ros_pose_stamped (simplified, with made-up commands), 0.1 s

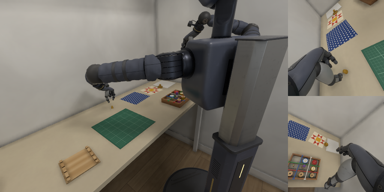R 478 -149 402, 0 0 -100, 98 19 0, 96, tips 15 -12 123, 21 106 124, 4 106 125, -13 107 122, -28 104 102. L 584 451 76, 0 0 -100, -63 78 0, 19, tips 15 -23 124, 15 -71 125, 7 -43 74, -10 -41 66, -21 -39 59. Base. Camera -426 489 542, 87 -27 -42, -32 -95 -6
right_pose: {position: {x: 0.4778, y: -0.1489, z: 0.4016}, orientation: {x: 0.636, y: 0.771, z: -0.001, w: 0.001}}
right_gripper: {position: 0.0960}
right_thumb: {thumb_x: 0.0150, thumb_y: -0.0121, thumb_z: 0.1231}
right_index: {index_x: 0.0211, index_y: 0.1057, index_z: 0.1242}
right_middle: {middle_x: 0.0040, middle_y: 0.1063, middle_z: 0.1253}
right_ring: {ring_x: -0.0125, ring_y: 0.1067, ring_z: 0.1216}
right_little: {little_x: -0.0281, little_y: 0.1044, little_z: 0.1022}
left_pose: {position: {x: 0.5837, y: 0.4515, z: 0.0757}, orientation: {x: 0.333, y: -0.943, z: 0.001, w: 0.001}}
left_gripper: {position: 0.0194}
left_thumb: {thumb_x: 0.0148, thumb_y: -0.0226, thumb_z: 0.1240}
left_index: {index_x: 0.0149, index_y: -0.0706, index_z: 0.1255}
left_middle: {middle_x: 0.0066, middle_y: -0.0434, middle_z: 0.0742}
left_ring: {ring_x: -0.0100, ring_y: -0.0405, ring_z: 0.0659}
left_little: {little_x: -0.0212, little_y: -0.0394, little_z: 0.0594}
base: {forward: 0.0000, left: 0.0000, turn_left: 0.000}

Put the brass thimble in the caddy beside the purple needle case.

right_pose: {position: {x: 0.4778, y: -0.1493, z: 0.4013}, orientation: {x: 0.636, y: 0.771, z: -0.001, w: 0.001}}
right_thumb: {thumb_x: 0.0149, thumb_y: -0.0120, thumb_z: 0.1231}
left_pose: {position: {x: 0.5842, y: 0.4544, z: 0.0545}, orientation: {x: 0.334, y: -0.943, z: -0.001, w: 0.000}}
left_thumb: {thumb_x: 0.0146, thumb_y: -0.0224, thumb_z: 0.1240}
left_index: {index_x: 0.0149, index_y: -0.0696, index_z: 0.1254}
left_middle: {middle_x: 0.0065, middle_y: -0.0435, middle_z: 0.0744}
left_ring: {ring_x: -0.0101, ring_y: -0.0409, ring_z: 0.0656}
left_little: {little_x: -0.0218, little_y: -0.0395, little_z: 0.0590}
base: {forward: -0.0001, left: 0.0000, turn_left: 0.000}
